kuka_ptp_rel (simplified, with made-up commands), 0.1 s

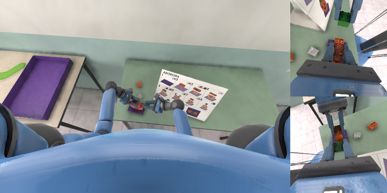R joints -8 -19 111 48 -71 109, 368 -14 136, 24 75 -61, 95 -31 0, 31. L joints 0 1 90 44 -103 78, 394 64 99, -21 -67 -71, -95 30 0, 31. Torso joints 728. Base. Camera 90 0 891, 41 0 -91, 0 -100 0

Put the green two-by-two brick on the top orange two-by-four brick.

R: GRIP(0.0)
L: PTP_REL {A1 -0.01, A2 0.02, A3 -0.31, A4 -0.04, A5 0.22, A6 -0.20}
L: GRIP(0.0)
